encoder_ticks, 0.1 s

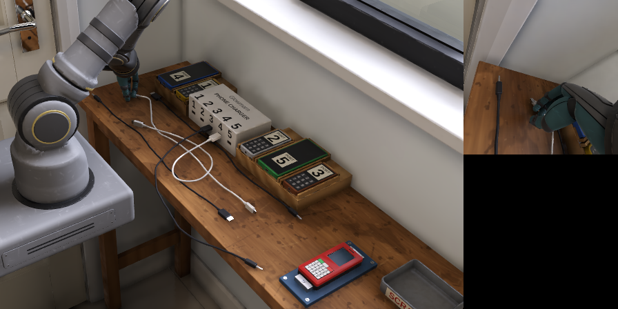R joints 9 44 53 123 61 -24 -87, 381 300 822, 1 0 -100, 71 71 0, 8, tips 13 29 104, 18 49 105, 4 49 105. Torso joints 530. Base. Camera -267 -941 1689, 50 63 -60, 81 -59 5
2147,2549,2654,3445,2738,1769,1057,8,13,29,104,18,49,105,4,49,105,530,0,0,2048

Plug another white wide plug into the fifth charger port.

2143,2550,2651,3443,2743,1771,1053,12,13,29,104,18,53,106,4,53,107,530,0,0,2048
